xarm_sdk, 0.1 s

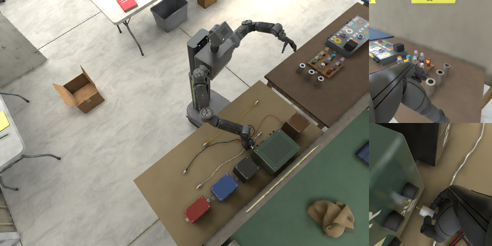R 669 -321 33, 50 50 -70, -12 -77 -63, 5, tips 15 27 90, 15 50 92, 5 37 53, -8 36 47, -18 35 43. L 450 452 221, 50 -50 -70, -71 -71 0, 81, tips 13 10 103, 18 -89 104, 3 -89 105, -11 -90 102, -24 -88 86. Base. Camera 758 -942 1674, -34 25 -91, 75 66 -10
right.set_servo_cartesian([669.3, -321.3, 32.7, -138.1, -18.9, -25.1])
right.set_gripper_position(51)
right.move_thumb(15.3, 26.5, 90.3)
right.move_index(15.0, 50.4, 92.0)
right.move_middle(5.1, 37.4, 53.0)
right.move_ring(-8.5, 35.9, 47.0)
right.move_little(-18.3, 34.7, 43.0)
left.set_servo_cartesian([450.4, 451.9, 220.7, -179.8, -45.2, -45.1])
left.set_gripper_position(850)
left.move_thumb(12.7, 10.3, 103.3)
left.move_index(17.7, -89.0, 104.3)
left.move_middle(3.3, -89.5, 105.3)
left.move_ring(-10.6, -90.1, 102.1)
left.move_little(-23.6, -87.9, 85.7)
base.move(0.0, 0.0, 0.0)

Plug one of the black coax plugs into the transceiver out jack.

right.set_servo_cartesian([676.6, -322.8, 32.6, -138.2, -18.8, -24.5])
right.set_gripper_position(0)
right.move_thumb(17.7, 47.1, 77.4)
right.move_index(20.1, 30.3, 77.8)
right.move_middle(5.1, 37.5, 53.0)
right.move_ring(-8.9, 35.3, 47.3)
right.move_little(-17.7, 34.0, 43.0)
left.set_servo_cartesian([450.4, 452.0, 220.4, -179.8, -45.2, -45.1])
